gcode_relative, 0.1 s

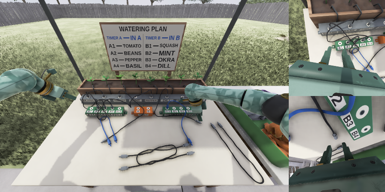R 513 -353 65, -19 -46 -87, 92 -39 1, 34. L 558 420 194, 47 -16 -87, -34 -94 -1, 34. Base. Head 0 43. Camera 159 0 573, 73 0 -68, 0 -100 0

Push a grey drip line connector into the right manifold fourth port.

T1 G91 G1 X0.2 Y0.1 Z-2.8 A-0.3 B0.0 C0.2 S27.8
